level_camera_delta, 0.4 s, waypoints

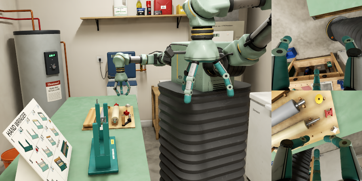R -107 406 1702, 3 100 -1, 78 -2 62, 45, tips 0 -31 146, 27 15 146, -27 16 147. L 181 172 702, 0 100 0, -37 0 93, 142, tips 0 82 147, 71 -41 147, -71 -41 147. Base. Camera 539, -1 22 97, 100 3 0

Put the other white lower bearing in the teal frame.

R515552569500492503499t500501500i500500500m501500500 L500500499 B500500500
